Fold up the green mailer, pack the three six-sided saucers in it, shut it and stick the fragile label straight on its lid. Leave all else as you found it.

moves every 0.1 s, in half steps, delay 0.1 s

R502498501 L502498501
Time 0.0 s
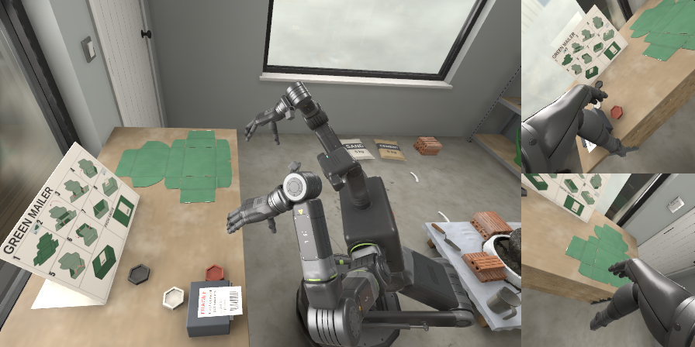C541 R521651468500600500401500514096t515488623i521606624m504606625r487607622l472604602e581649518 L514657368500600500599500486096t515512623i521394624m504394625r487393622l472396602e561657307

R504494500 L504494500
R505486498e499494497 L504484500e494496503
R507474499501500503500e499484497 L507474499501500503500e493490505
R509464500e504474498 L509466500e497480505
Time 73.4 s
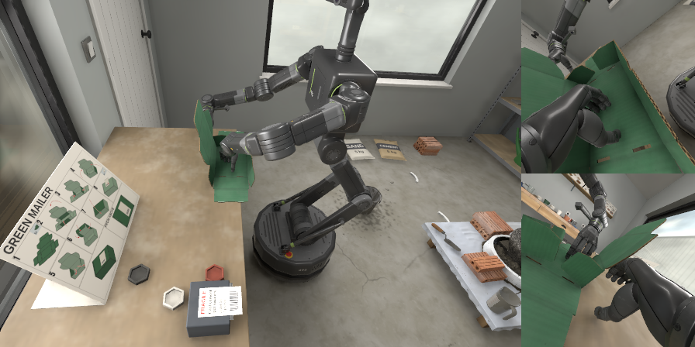C541 R461696535504575434504433425062t515508624i521586625m504586625r487586621l472588609e528658598 L491703491499600500519500402052t516486624i521419625m504420625r488419622l473417609e528613411

R495486562504512500500 Lt497501500
R498482581505520498500
R527484582505522498500
R563488563502524501500e602508596
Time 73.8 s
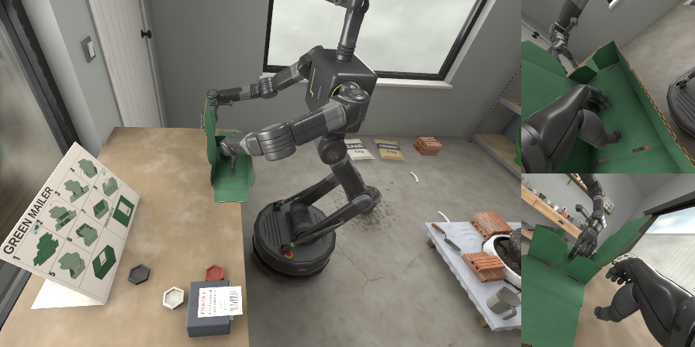C541 R462694548498577436496436423062t515508624i521585625m504586625r487586621l472588609e537659611 L491703491500600501519501402052t516487624i521420625m504420625r488419622l473417609e528613411

R589490534499524502500
R600496510497522501500 Lm499500500
R602496502495520502500
R601498500495520502500e617484552 Lt497501501i501501500
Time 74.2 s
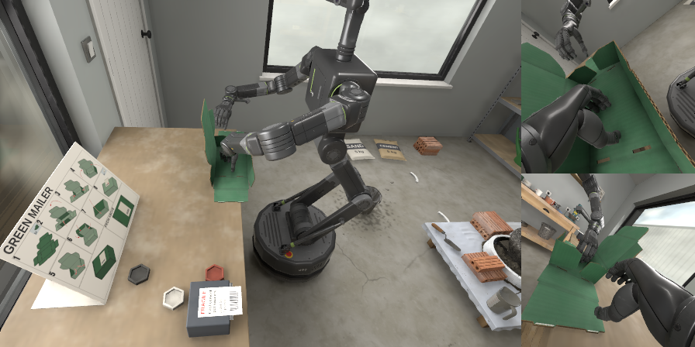C541 R478693555487577438485436424062t515508624i521585625m504586625r487586621l472588609e556659625 L491703491499600501519501402052t516487624i521420625m504420625r488419622l473417609e528613411

R602500498496522500500e617476545
R598506489495520502500e611484528 Lt497501501
R597516474495520502500e609498506
R592524463492518502500e606510487 Li500499500
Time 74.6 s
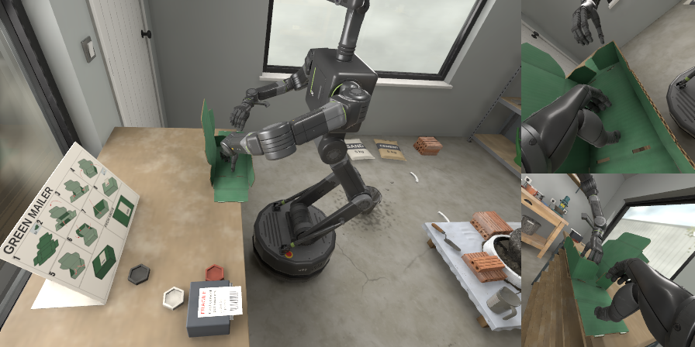C541 R501693554475574438474433431062t515508624i521585625m504586625r487586621l472588609e586656634 L491703491499600500519500402051t515487625i521421625m504420625r488419622l473417609e528613412

R588528458492518502500
R579528446494518503500
R570526434494518503500 Lt498502500
R546520418494516503500
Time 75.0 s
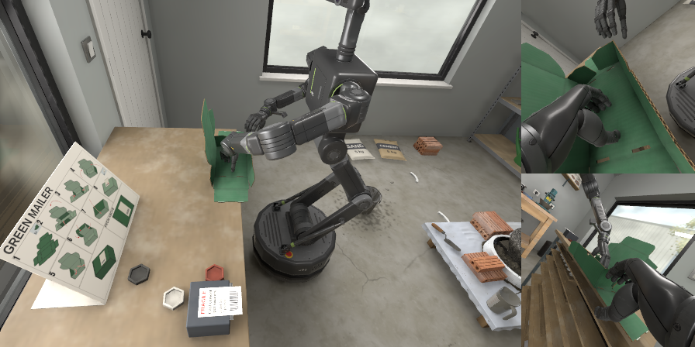C541 R517698547466571438467429438062t515508624i521585625m504586625r487586621l472588609e602659629 L491703491499600500519500402051t515486625i521420625m504420625r488419622l473417609e528613412

R524512408494514503500e535538437 Lt499502500
R497504427496510502500e501532462 Li499499500
R480502459 Lt499503500
R469500482
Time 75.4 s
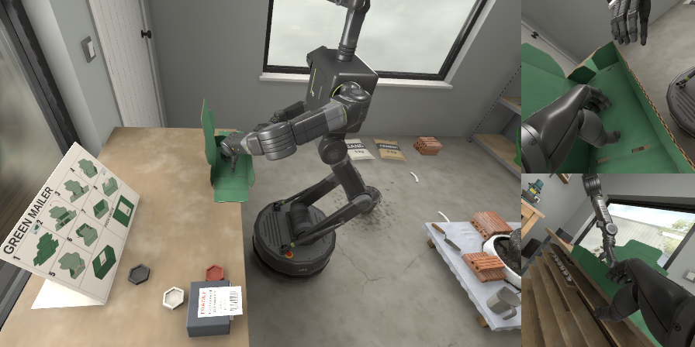C541 R523701529457567439462426444062t515508624i521585625m504586625r487586621l472588609e609667616 L491703491499600500519500402051t515486624i521420625m504420625r488419622l473417609e527613412

R469500489
R494502519 Lm501500500
R523506557
R525512585498500499500e559468506 Lt499503501
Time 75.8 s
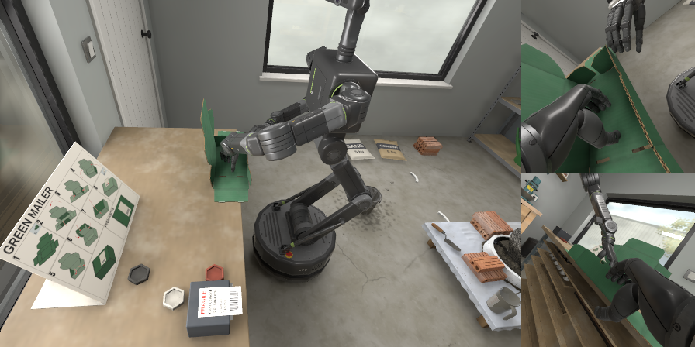C541 R520701531458567439462426444062t515508624i521585625m504586625r487586621l473588609e610666617 L491704491499600500519501402052t515487624i521420625m504420625r488419622l473417609e528613411

R507518593497502501500e539476504 Li500499500
R489524597e519486504
R481528595497504501500e505494503 Li501500500
R479526594497504501500e496498507 Lt500503500
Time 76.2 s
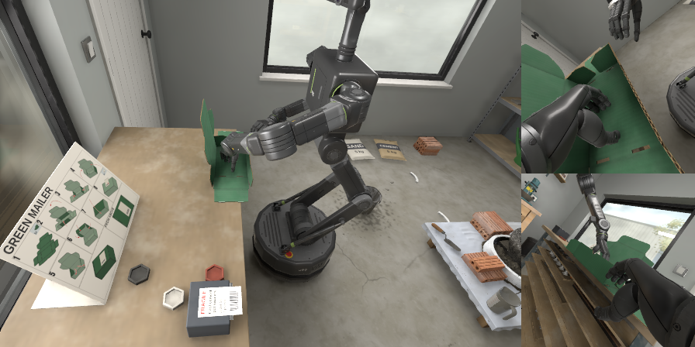C541 R521705551456566439462425446062t515508624i521585625m504586625r487586621l473588609e616663617 L491703491499600500519500402052t514487624i521419625m504420625r488419622l473417609e528613412

R480524592499504502500e491500508
R485516563499502502500e492500507
R492506526 Lt500503501
Li500501500
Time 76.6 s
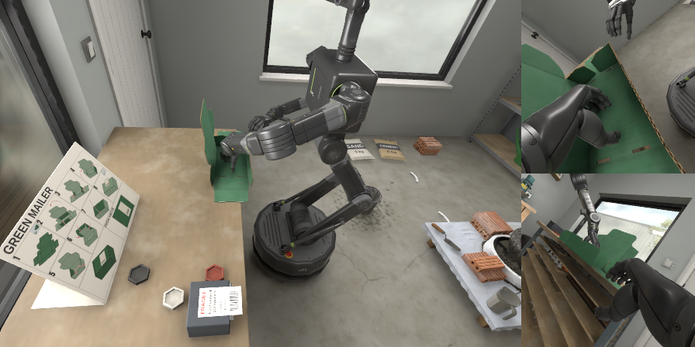C541 R518709567454564438462423448062t515508624i521585625m504586625r487586621l473588609e614663619 L491703491499600500519500402052t515487624i521419625m504420625r488419622l473417609e528613411

R498500496
R498504496
R489534499499500502500
R478574499495502504500
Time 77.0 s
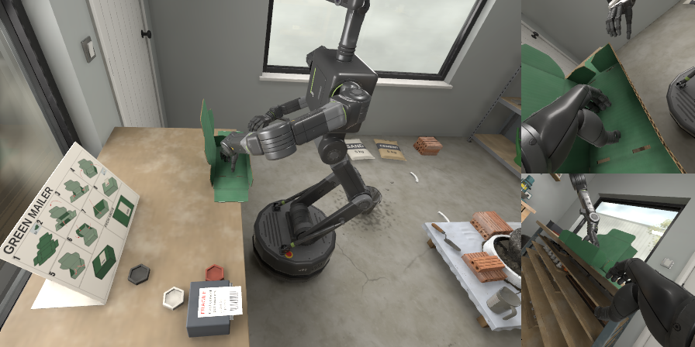C541 R518710567454564438462423448062t515508624i521585625m504586625r487586621l473588609e613665617 L491703491499600500519500402052t515487625i521420625m504420625r488419622l473417609e527613412

R454576492494502503500 Lt500503500
R434552483495502502500e428544469
R443500486500498500500
R473450494503496499500
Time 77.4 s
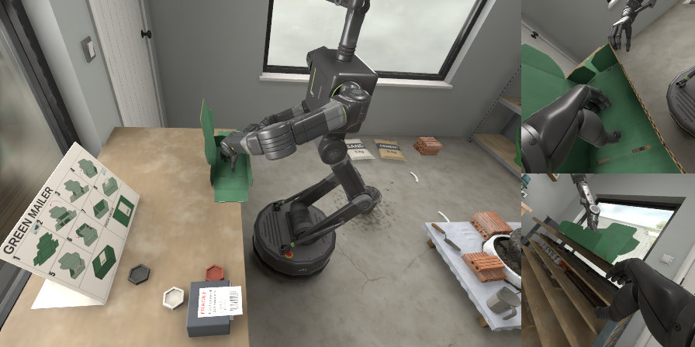C541 R510723566452560436464420452062t515508624i521585625m504586625r487586621l473588609e603673610 L491703491499600500518500402052t515486624i521420625m504420625r488419622l473417609e527613412

R489422499506490497500 Li500499500
R486418497507484495500e485460563
R473418494507478495500e458458570
R465420489507474495500e438458566
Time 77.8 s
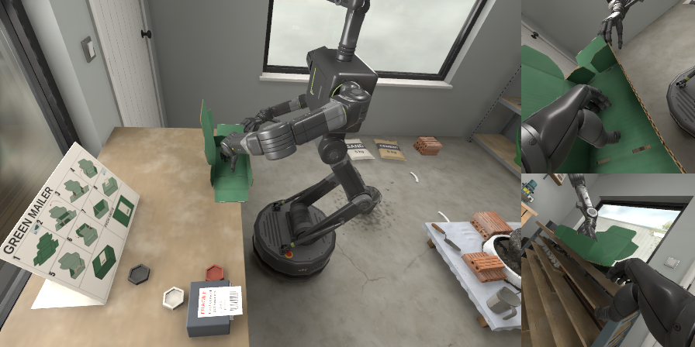C541 R505708565459564435467423445061t515508624i521585625m504585625r487586621l473588609e598666623 L491703491499600500518500402052t514487624i521420625m504420625r488419622l473417609e528613412

R461424480510470494500e422460557
R461428467512468495500m500502500e413460545
R465434457514468496500m500502500
R465434453515468494500 Li499500501
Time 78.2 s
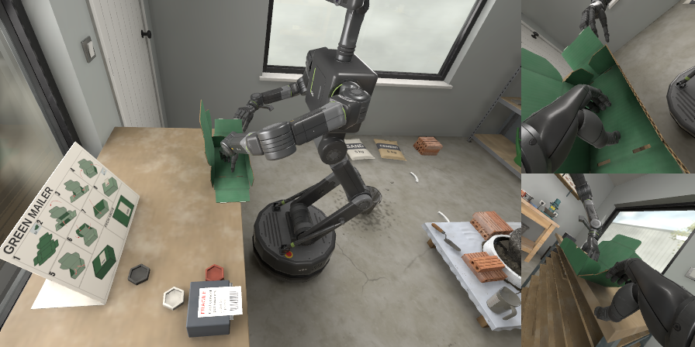C541 R498693560476570433477429434062t515508624i521585625m504585625r487586621l473588609e580658633 L491703491499600500518500402053t514487624i521420625m504420625r488419622l473417609e528613412

R466444446516468495500 Lt501502501
R467452440518468496500 Lt501501501
R468462431520470497500 Li500499500
R469472425522474498500 L503518495501500498500t502501500
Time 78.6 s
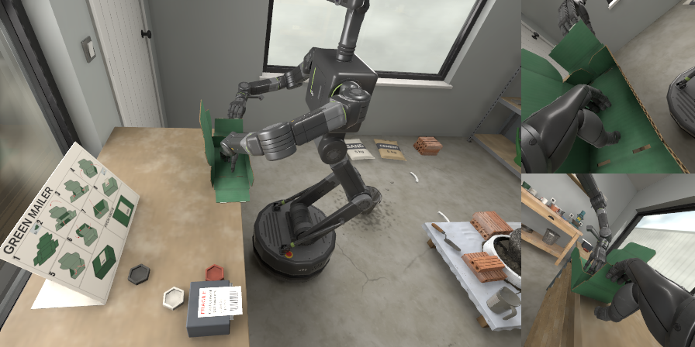C541 R492682549494579439493438422062t515508624i521585625m504585625r487586621l473588609e559654631 L491703491499600501518501402052t514487625i521420626m504420625r488419622l473417609e528613411

R474486421523478499500m499502500
R477502418525482500500i500501500 Lt502501500i500499500
R482526426527490501500m500500501
R486544435527496501500m501499500
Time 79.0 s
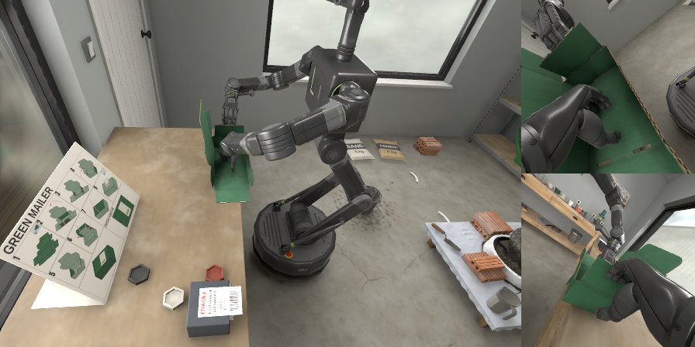C541 R488681535502587451504451413062t515508624i521583625m503587625r487586621l473588609e545655623 L491703491500600500518500402053t515488624i521420625m504420625r488419622l473417609e528613412

R493538459518500501500i500503500 Lt502500500
R496518482508500502500
Lt502500501i499499500
Ri500499500m499501501
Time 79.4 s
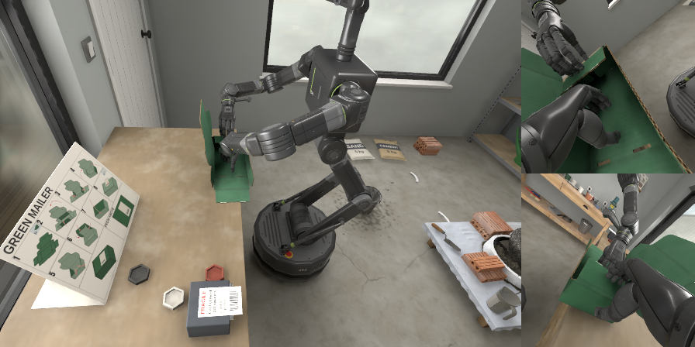C541 R486687527502593463506463407062t515508624i521586625m505585625r487586621l473588609e538656616 L491703491500600501518501402053t515487624i521420625m504420625r488419622l473417609e528613411

Rt500501500m499499501r500498500l500498500 Lt502499501
R493512487509496500500t500505500i500495500m499495501r500495500l500495500 Li500499500
R485524473518492501500i500495500r500495500l500495500e462492469
R485532473524492502500i500495500m500495500r500495500l500495500
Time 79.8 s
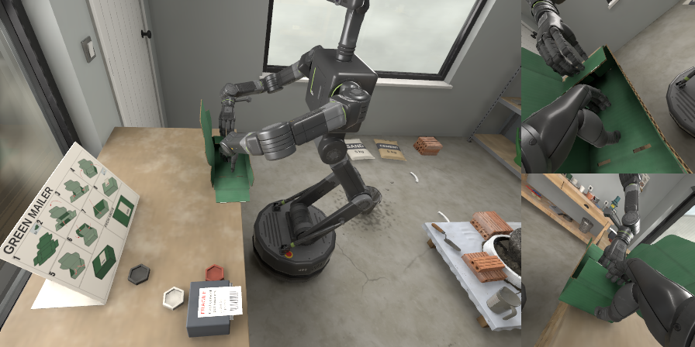C541 R485689525503594466508466406057t515510625i521583625m504582625r487583621l473584609e535655613 L491703491499600500518500402053t515487625i520419625m504420625r488419622l473417609e528613412

R493534484529496502500t500504500i500495500m500495500r500495500l500495500
R499532497527500501500t500504500i500495500m500500501r500495500l500495500 L506518497
R501526503522502501500t500504500i500495500m500501500r500495500l500495500
R500520504517500503500t500504500i500501500r500495500l500495500 Li500501500
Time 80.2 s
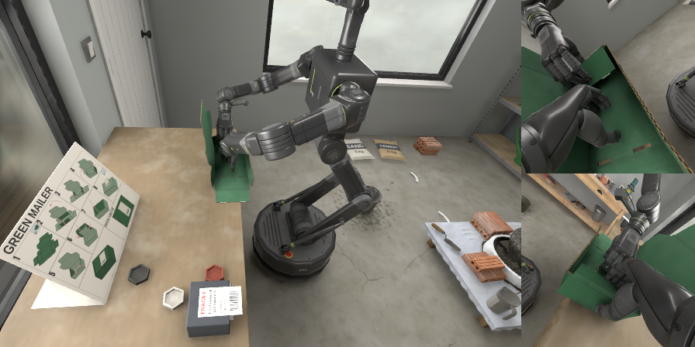C541 R484695523502599484511484402048t515515625i521578625m504579626r487577621l473578609e530653609 L491703490500600500518500402052t515487625i521419625m504420625r488419622l473417609e527613412

R500516504514500503500t500504500i500501500r500495500l500495500
R501518507511500501500t500504500r500501500l500495500
R500520509507500499500t500504500l500495500 Lt501500500
R500520509507500499500t500504500l500495500 Li501501500
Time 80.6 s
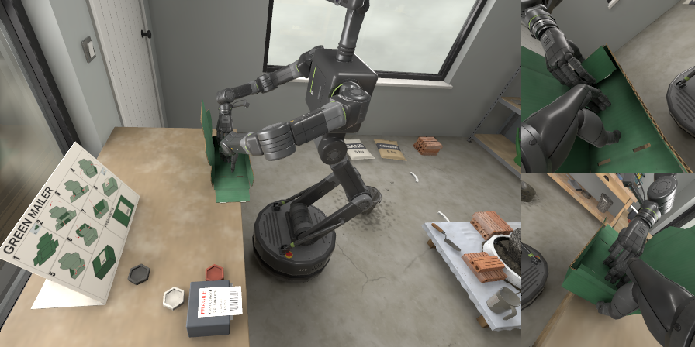C541 R484698524500600492511492401045t515520625i521579625m504581625r487577621l473572609e529653609 L491703490499600500518500402052t515486625i521419625m504420625r488419622l473417609e527613412

R499520511507500499500t499505500i500499500l500495500
R499520511t500502499r500500501l500506500 Li501502500
R499520513t500506499i500495500m500498500r500499500l500509500
R498520515m500497500l500507500
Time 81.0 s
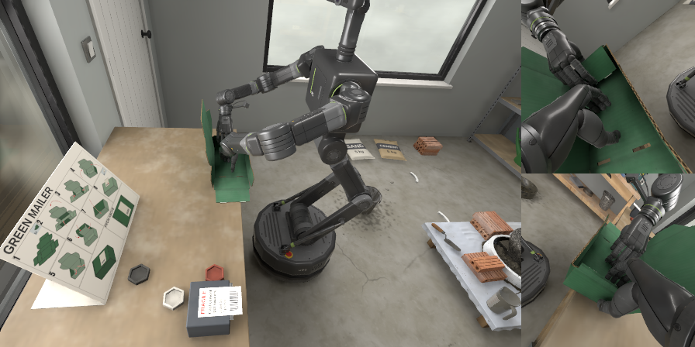C541 R484699525499600493512493401044t515522624i521581625m504582625r487579622l473572609e529653609 L491703490499600500518500402052t515486624i521419625m504420625r488419622l473417609e528613412

R498520515t500504499l500503500
R497520517502502497500r500498500 Li500502500
R498518520499502497500t500503499m500497500r500499500
R498516520495500497500i500494500
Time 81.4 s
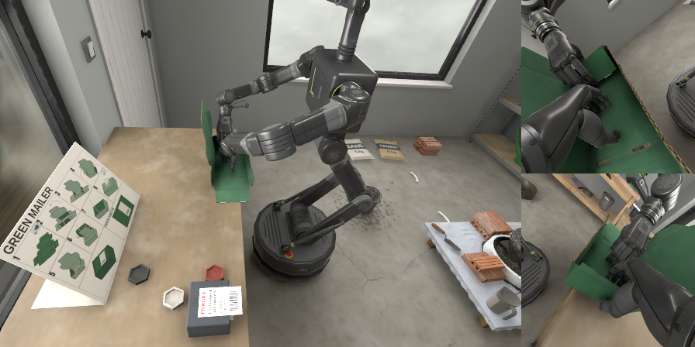C541 R484699525500600491511491401042t515525624i521582625m504583625r487580621l473577609e530653610 L491703490499600500518500402052t515486624i521419625m504420625r488419622l473417609e528613412

R498514520492500498500r500499500
R498510520490502497500 Lt502501501i500503500
R498506520489502496500r501499500
R497504517490500497500r501499500
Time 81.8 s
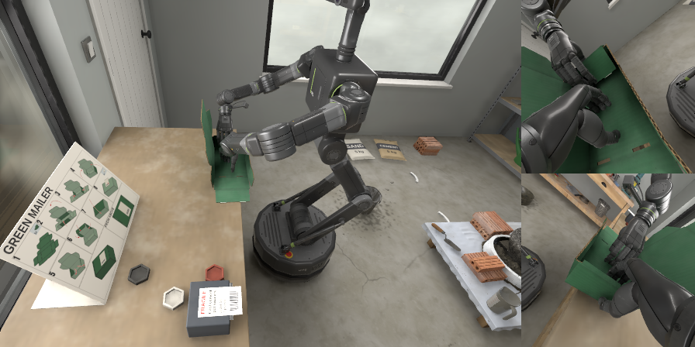C541 R484699526501598483511483402042t516527623i521584626m504585625r487583621l473577609e533655611 L491703490499600500518500402051t515485624i521420625m504420625r488419622l473417609e528613412

R497504514 Li499502500
R498504508509502500500r500499500 Li499501500
R497506505518502501500 Lt502503500
R497508505515500502500
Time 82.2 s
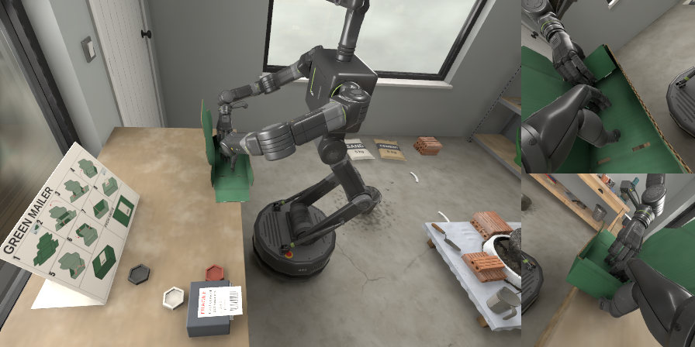C541 R484700527502598481511481402042t516527623i521584626m504585626r488583621l473577609e533655611 L491703490499600500518500402050t515485624i521421625m504420625r488419622l473417609e527613412

R498508508509500500500 Li500499500
hold
Lt502503501
hold
R499506511496502500500
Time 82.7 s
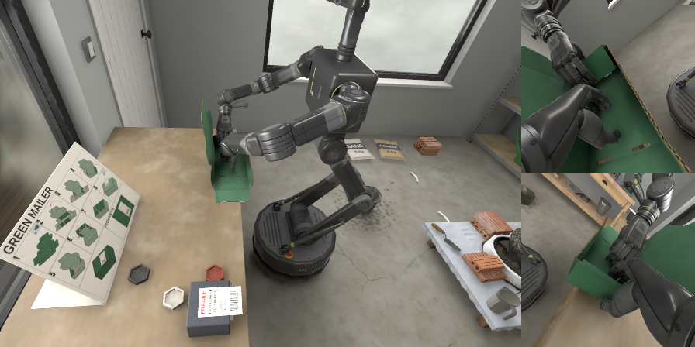C541 R484700527501599487511487402041t516527623i522584625m504584625r488583621l473577609e531654611 L491703490499600501518501402050t515485624i521421625m504420625r488419622l473417609e528613412

R498504512488500498500 Lt502504501i500498500
R497502514483500497500
R497500514480500498500
R498498512487502499500
